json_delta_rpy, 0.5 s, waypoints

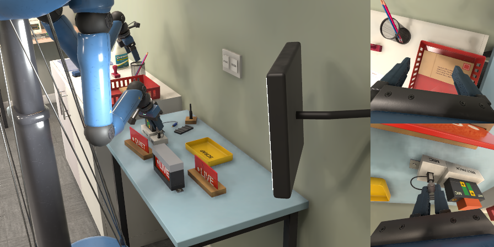R 393 -25 77, 47 16 -87, -32 95 0, 15. L 586 509 260, 39 17 -90, -9 -97 -22, 94. Base. Camera -508 -1575 824, 51 77 -38, 82 -57 -5

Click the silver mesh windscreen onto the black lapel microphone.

{"right": {"position": {"x": 0.1, "y": 0.2, "z": -5.5}, "grip": 0.00}, "left": {"position": {"x": -0.1, "y": -0.1, "z": 0.2}}}
